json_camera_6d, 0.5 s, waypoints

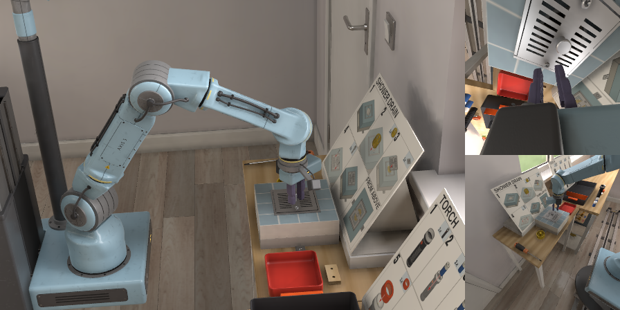R 147 103 1776, 6 87 49, 76 -36 54, 18. Base. Camera 1078, -5 -87 -49
{"arm": {"position": [0.147, 0.103, 1.776], "rotation": [-0.644, -0.343, 0.684, 0.763, -0.357, 0.539], "gripper": 0.018}, "base": [0.000, 0.000, 0.000]}

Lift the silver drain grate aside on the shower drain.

{"arm": {"position": [0.142, 0.079, 1.800], "rotation": [0.311, -0.481, 0.820, 0.949, 0.104, -0.299], "gripper": 0.024}, "base": [0.000, 0.000, 0.000]}
